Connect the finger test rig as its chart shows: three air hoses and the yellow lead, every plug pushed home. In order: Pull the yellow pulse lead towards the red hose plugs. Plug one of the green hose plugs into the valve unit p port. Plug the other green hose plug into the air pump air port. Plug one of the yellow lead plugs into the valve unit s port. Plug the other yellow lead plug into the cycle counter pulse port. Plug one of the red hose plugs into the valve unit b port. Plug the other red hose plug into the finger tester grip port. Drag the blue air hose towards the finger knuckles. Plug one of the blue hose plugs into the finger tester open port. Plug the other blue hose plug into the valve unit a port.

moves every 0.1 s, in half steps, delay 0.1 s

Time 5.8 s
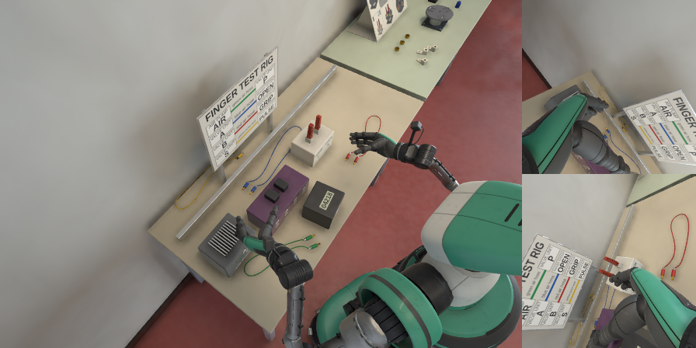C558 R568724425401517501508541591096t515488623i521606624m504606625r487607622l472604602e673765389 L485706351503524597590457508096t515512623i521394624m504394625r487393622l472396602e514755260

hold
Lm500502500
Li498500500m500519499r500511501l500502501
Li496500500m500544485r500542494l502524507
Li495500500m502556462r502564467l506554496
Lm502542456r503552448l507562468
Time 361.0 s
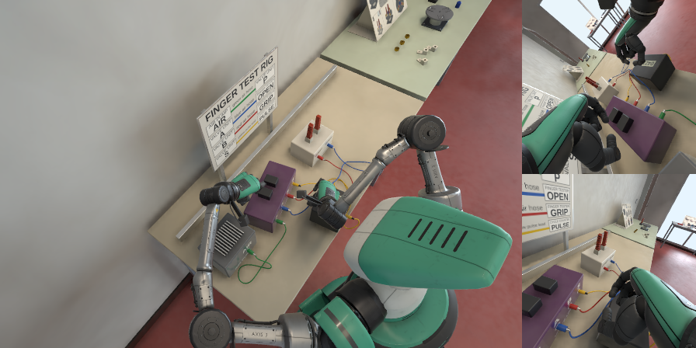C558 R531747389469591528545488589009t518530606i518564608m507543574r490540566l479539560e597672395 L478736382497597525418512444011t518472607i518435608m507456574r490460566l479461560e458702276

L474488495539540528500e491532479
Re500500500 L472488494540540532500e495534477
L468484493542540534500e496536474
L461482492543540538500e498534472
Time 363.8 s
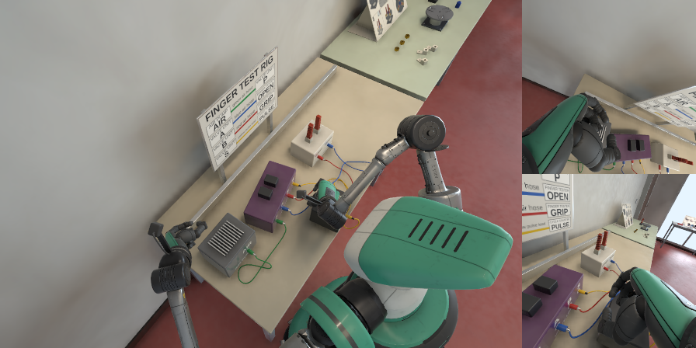C558 R531747389469591528545488589009t518530606i518564608m507543574r490540566l479539560e597672395 L445699342550551570585454473011t518472607i518435608m507456574r490460566l479461560e468715238

Re500504502 L512490487489526543500e534432468
L508492490490524537500
L513490495486526540500
L521486504485528544500
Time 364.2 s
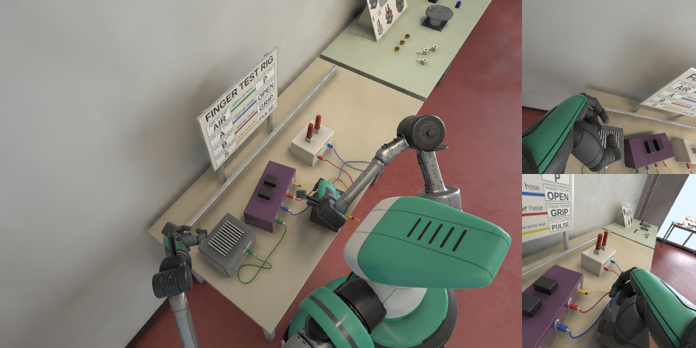C558 R531747389469591529545487589009t518530606i518564608m507543574r490540566l479539560e597672395 L445699338546566560589472464011t518472607i518435608m507456574r490460566l479461560e472709234

L520488506487524536500
L508494500492514520500
L502498498496508511500
L499500496497504507500
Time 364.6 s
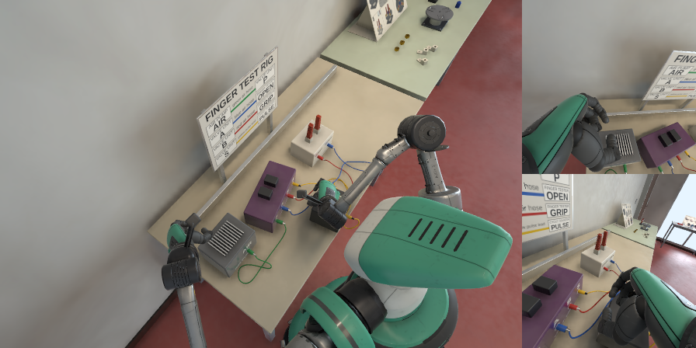C558 R531747389469591528545488588009t518530606i518564608m507543574r490540566l479539560e597673395 L448697338540577550587485454011t518472607i518435608m507456574r490460566l479461560e473703233

hold
hold
hold
hold
hold
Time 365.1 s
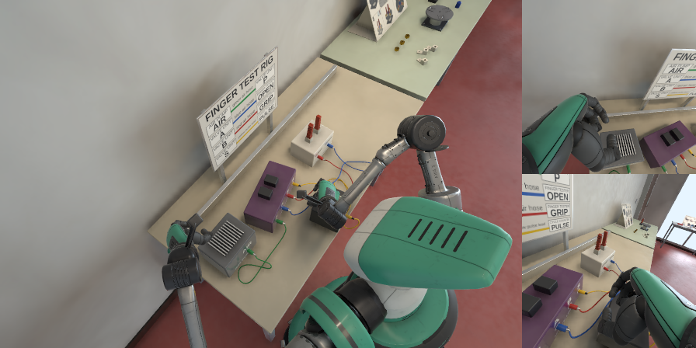C558 R531747389469591528545488589009t518530606i518564608m507543574r490540566l479539560e597673395 L447697337539578549587486453011t518472607i518435608m507456574r490460566l479461560e473702233

L500498500
R506496507500498502500t499494501i499505500 Lt499505500i499495499
R513490520498494502500t499489502i499511500 Lt499510500i499489499
R525482540497488505500t498486503i498516503 Lt498514504i498484504
R538474559493484508500t497486507i498515508 Lt497514508i498487508
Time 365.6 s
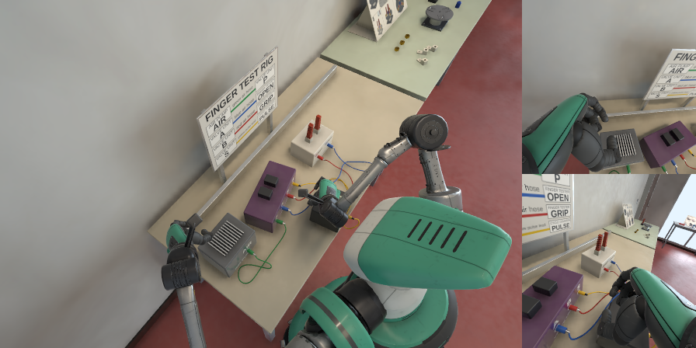C558 R532747390468591528543488589016t517525607i517569608m507543574r490540566l479539560e601673396 L447697337539578549587486453018t517476607i517430607m507456574r490460566l479461560e474702233

R547468576494480510500 Lt498509507i499491508
R551464583494478510500
R554462586494476510500t500497502e660576520 Lt500502502
R554462588492476510500e653594507
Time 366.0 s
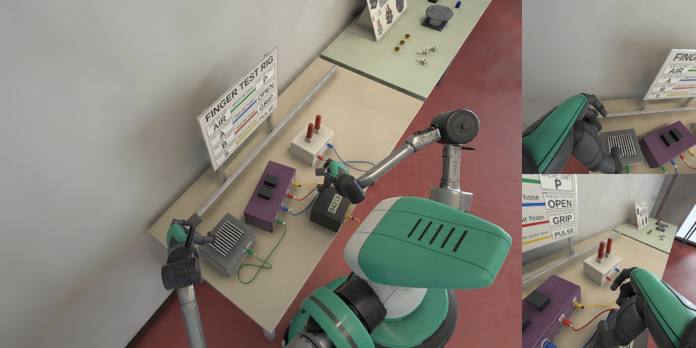C558 R542740407458589516529496596038t514511614i515584616m507543574r490540566l479539560e636683404 L448697338539578549587486453039t515490614i515416616m507456574r490460566l479461560e474702233

R554462588492476510500t501499501
R554462588494476511500e612600480
R554462588494476511500
R555464590494478510500
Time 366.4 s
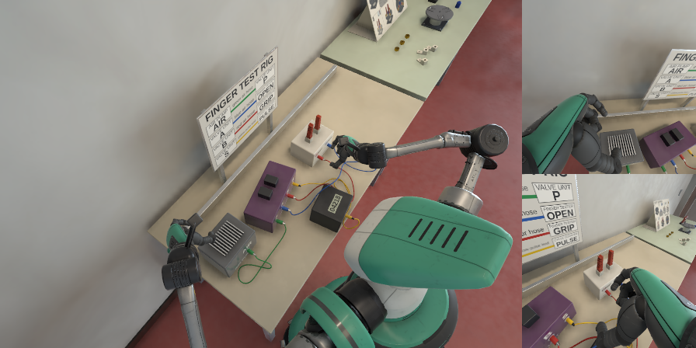C558 R552732424449586503512504599039t515509615i515584616m507543574r490540566l479539560e661703400 L447697338539578549587486453039t515490615i515416616m507456574r490460566l479461560e474702233

R554464588494478510500
R554464586494476510500
R551464585494476510500
R549464581494478510500
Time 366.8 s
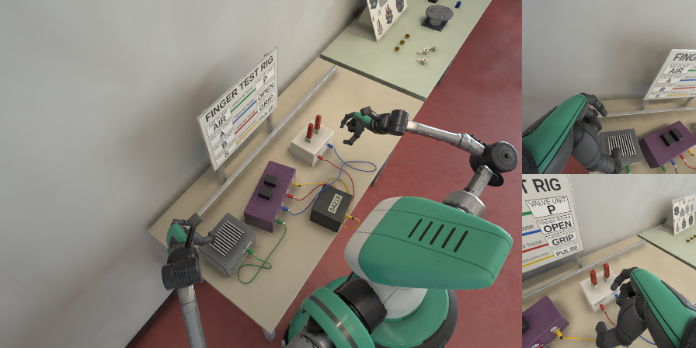C558 R562726440445583490496509600039t515509615i515584616m507543574r490540566l479539560e668711396 L447697338539578549587486453039t515490615i515416616m507456574r490460566l479461560e474702233

R540472569493482508500
R529478549497486507500
R517486529499492504500
hold
